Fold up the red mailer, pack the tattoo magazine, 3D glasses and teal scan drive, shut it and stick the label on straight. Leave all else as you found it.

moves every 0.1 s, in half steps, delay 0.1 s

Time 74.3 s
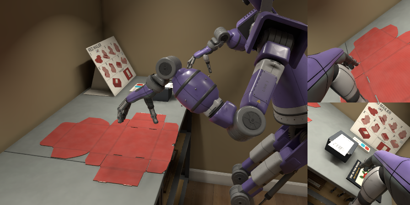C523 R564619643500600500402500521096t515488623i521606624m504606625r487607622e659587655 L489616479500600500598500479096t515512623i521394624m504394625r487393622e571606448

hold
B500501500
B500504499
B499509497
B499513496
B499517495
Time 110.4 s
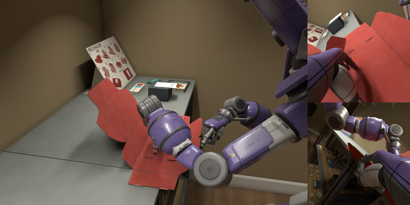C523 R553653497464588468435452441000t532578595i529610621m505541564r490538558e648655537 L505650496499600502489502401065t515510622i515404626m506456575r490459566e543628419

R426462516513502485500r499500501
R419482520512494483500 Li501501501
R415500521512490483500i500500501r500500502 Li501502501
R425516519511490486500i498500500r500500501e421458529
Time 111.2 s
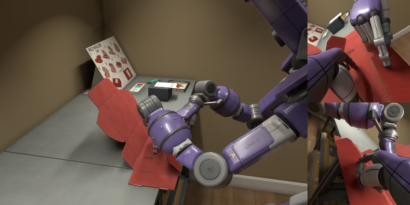C523 R530647504480596480432472432000t532578595i532610621m505541564r490537559e615645546 L504650496499600502489502401065t515510622i515403626m506456575r490459566e543628419

R566492582489502509500i496499501 Li501500500
R565498594493498508500i496499500
R557504597494494505500e577490538 Li501501500
R551510602495492504500i498499500e565486532
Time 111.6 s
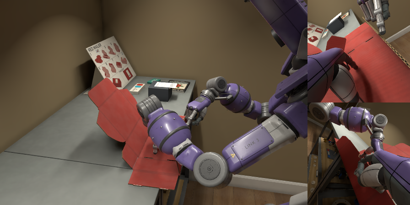C523 R543644520473592473434462435000t532578595i528611621m505541564r490537559e633646555 L504650496499600502489502401065t515510622i515403626m506456575r490459566e543628419

R545516603496492502500i501499500e552484531
R544534596498490501500i502499500e547486525 Li501502501
R545558580498488501500i502500500 Li501503502
R536552554 Li501503501
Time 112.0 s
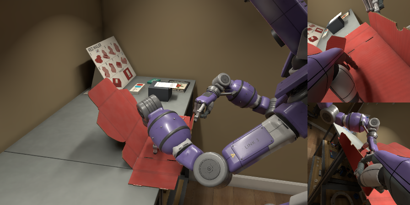C523 R555649543472591468441458432000t532578595i528609621m505541564r490537559e647643561 L504650496499600502489502401065t515510622i516403626m506456575r490459566e543628419

R515526524
R502506505501498497500 Li500500499
R498502501 Li501497499
Li501495498
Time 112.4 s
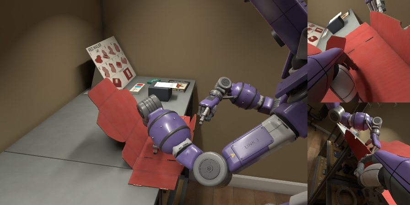C523 R558654547473590467442457430000t532578595i528610621m505541564r490537559e649643562 L504650496499600502489502401065t515510622i515405627m506456575r490459566e543628419

Li501493498
Li501491497
Li501489497
Li501488496
Li500488496
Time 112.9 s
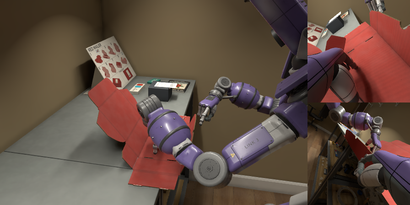C523 R558654547473591467442458430000t532578595i528610621m505541564r490537559e649643562 L504650496499600501489501401068t515510622i516397625m506456575r490459566e543628419

Li500492497
Li500492497
hold
Li500499499
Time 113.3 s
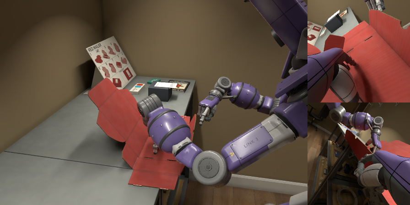C523 R558655548473591467442458430000t532578595i528610621m505541564r490537559e649643562 L505651496499600499489499401072t515510622i515390622m506456575r490459566e542627420

Li500501500
hold
Li500503501
hold
Li500505502
Li500507503
Li500509503
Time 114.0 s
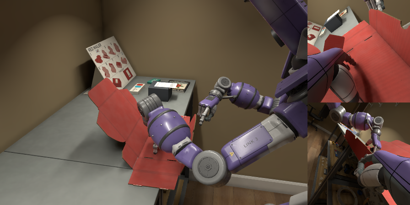C523 R558655548473591467442458430000t532578595i528610621m505541564r490537559e649643562 L504651496499600498489498401072t515510622i515390622m506456575r490459566e542627420

Li500510503
Li500511503
Li501512504
Li501513504
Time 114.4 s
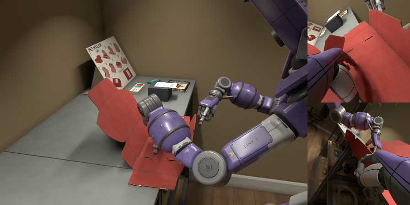C523 R558655548473591467442458430000t532578595i528610621m505541564r490537559e649643562 L505651497499600499489499401071t515511622i515393623m506456575r490459566e542627420

Li501514504
L501530493i501514504
Lt504497501
hold
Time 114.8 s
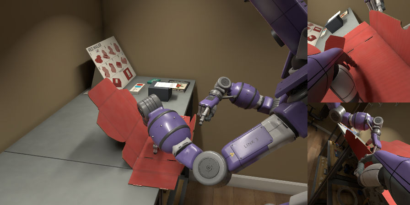C523 R558655548473591467442458430000t532578595i528610621m505541564r490537559e649643562 L505650497499600500489500401070t515512622i515396624m506456575r490459566e543628420

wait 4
Li501511502
hold
hold
hold
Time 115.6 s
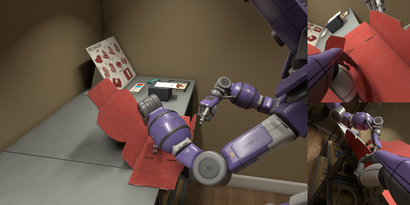C523 R558655547473591467442458430000t532578595i528610621m505541564r490537559e649643562 L505650497499600501489500401070t515512622i515397624m506456575r490459566e543628420

Li501512503
hold
hold
Li500512503
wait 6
R471498513500496500500 Li501512503
R446496527500494500500
R434492528500492500500
R432490520500490500500
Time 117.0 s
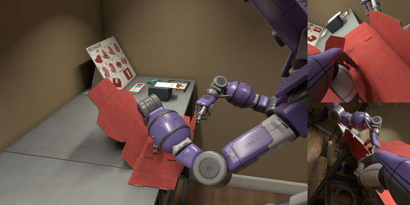C523 R551654551474591466445458428000t532578595i529610621m505541564r490537559e638640564 L505650497499600501489501401070t515511622i515397625m506456575r490459566e543628420

R434486506500488500500
R434484491502488499500
R439484473502486499500
R445484461500484500500
